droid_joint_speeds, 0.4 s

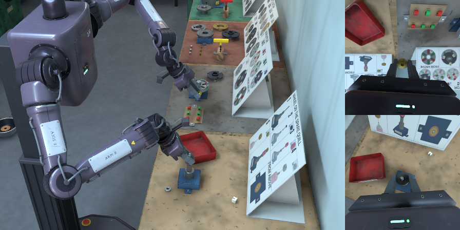R joints 16 35 -44 113 -36 -59 -110, 484 -59 120, 55 23 -80, 38 -93 0, 32. L joints 98 71 -123 126 -42 -43 126, 484 277 184, 61 8 -79, 1 99 11, 27. Torso joints 881. Base. Camera 587 -1157 1082, -12 81 -57, 99 13 -1

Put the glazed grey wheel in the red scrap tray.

[-0.06, -0.23, 0.40, 0.13, -0.67, -0.20, 0.28, 1.00, 0.00, 0.00, 0.00, 0.00, 0.00, 0.00, 0.00, 1.00, 0.000, 0.000, 0.000, 0.000]
